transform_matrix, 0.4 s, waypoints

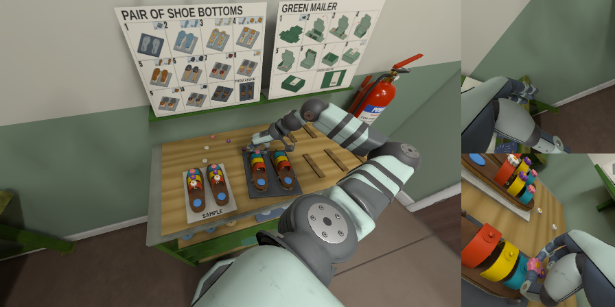R 362 -422 960, 3 0 -100, 79 62 2, 9, tips 14 24 90, 15 53 92, 6 38 54, -8 35 48. L 449 356 1106, 0 0 -100, -100 0 0, 81, tips 13 10 103, 18 -89 104, 3 -89 105, -11 -90 102. Base. Head -41 49. Camera 111 -53 1454, 49 -43 -76, -66 -75 0
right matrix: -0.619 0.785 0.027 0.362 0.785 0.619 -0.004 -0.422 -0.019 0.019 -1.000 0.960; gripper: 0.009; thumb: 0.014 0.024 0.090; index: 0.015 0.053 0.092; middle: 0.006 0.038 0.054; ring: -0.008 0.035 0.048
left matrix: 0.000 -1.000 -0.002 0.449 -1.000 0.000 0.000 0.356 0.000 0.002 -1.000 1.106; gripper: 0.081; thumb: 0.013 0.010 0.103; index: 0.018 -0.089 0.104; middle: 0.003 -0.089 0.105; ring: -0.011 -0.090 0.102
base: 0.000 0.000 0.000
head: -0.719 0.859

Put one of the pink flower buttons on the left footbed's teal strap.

right matrix: -0.618 0.785 0.028 0.362 0.786 0.619 -0.005 -0.420 -0.021 0.018 -1.000 0.960; gripper: 0.000; thumb: 0.014 0.028 0.089; index: 0.016 0.049 0.090; ring: -0.008 0.035 0.049
left matrix: 0.000 -1.000 -0.002 0.448 -1.000 0.000 -0.001 0.356 0.001 0.002 -1.000 1.106
